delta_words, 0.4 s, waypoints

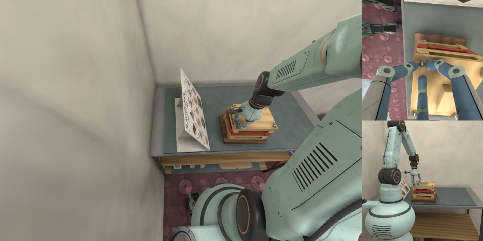R 298 543 332, 0 100 0, 39 0 92, 23, tips 0 -18 147, 16 8 147, -20 11 147. Base. Camera 737, 0 84 54, 100 0 0

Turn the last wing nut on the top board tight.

R right 1 down 1 near 4 cw 23 close 16t500500499i482501493m500500500 B500500500
